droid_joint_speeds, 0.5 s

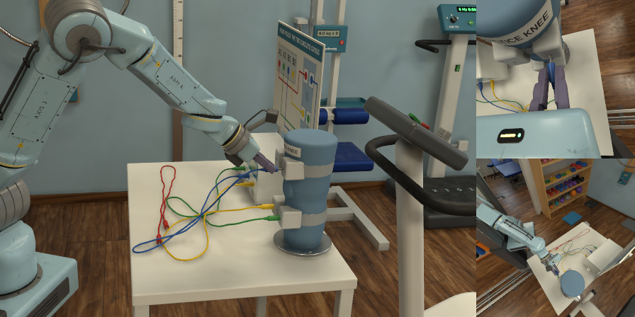R joints 96 27 49 117 -117 28 -82, 349 -491 213, 34 -68 -65, -90 -44 -1, 11. Torso joints 527. Base. Camera -817 -719 673, 91 23 -35, 26 -96 4

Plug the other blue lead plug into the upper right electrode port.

[-0.03, 0.03, -0.03, -0.05, 0.04, 0.00, -0.06, 1.00, 0.000, 0.000, 0.000, 0.000]
